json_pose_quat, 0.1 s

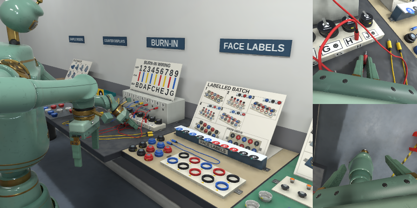R 284 -370 157, -1 0 -100, -54 -84 0, 110. L 596 155 16, 68 -21 -70, -30 -95 0, 11. Base. Camera 228 -1131 528, 34 90 -28, 93 -36 -1
{"right": {"position": [0.284, -0.370, 0.157], "rotation": [0.001, -0.960, 0.280, 0.005], "gripper": 0.110}, "left": {"position": [0.596, 0.155, 0.016], "rotation": [0.058, 0.912, -0.142, 0.380], "gripper": 0.011}, "base": [0.000, 0.000, 0.000]}

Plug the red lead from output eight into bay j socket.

{"right": {"position": [0.284, -0.369, 0.157]}, "left": {"position": [0.597, 0.157, 0.019], "rotation": [0.056, 0.913, -0.142, 0.379], "gripper": 0.000}}
